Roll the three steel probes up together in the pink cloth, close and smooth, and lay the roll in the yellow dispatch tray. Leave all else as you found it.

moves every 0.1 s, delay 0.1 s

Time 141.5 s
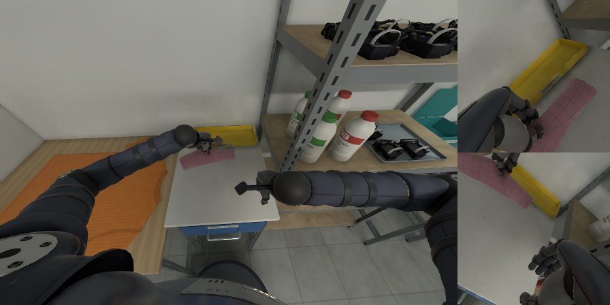C549 R529628305500599490498510599036t515521624i521572625m504572625r487573621l473575609e610577278 L478634365505600502481503402000t519457623i521442626m505445625r488449620l472448609e402598299

L511498536501503500500
L511498536501503499500
L510499536501503499500
L510500536500503500500
L510501535500504500500
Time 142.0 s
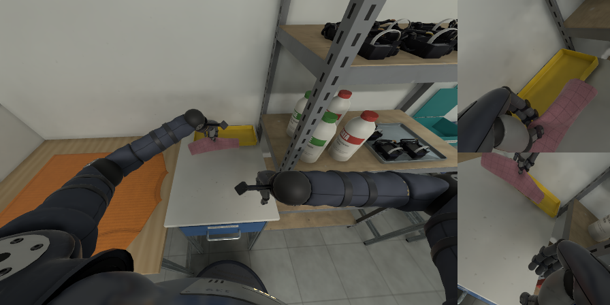C549 R529628305500599490498510599036t515521624i521572625m504572625r487573621l473575609e610577278 L484634385505600502475503403000t519457623i521442626m505445625r488449620l472448609e414596308

L511501535501504500500e525491516
L511501536501503500500e527489516
L511500536501503500500
L510501534501503500500
L508501529501502500500
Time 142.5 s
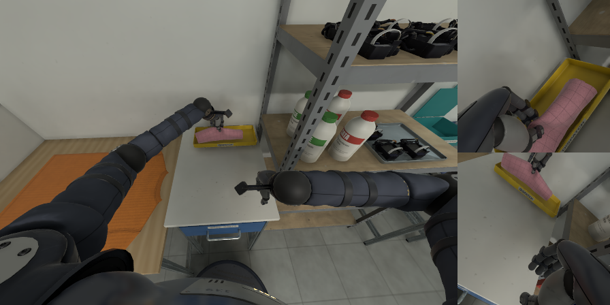C549 R529628305500599490498510599036t515521624i521572625m504572625r487573621l473575609e610577278 L490635404505600501469503405000t519457623i521442626m505445625r488449620l472448609e431591316

L507501523501501500500
L505501518501501500500
L504502514
L502501509
L501499503
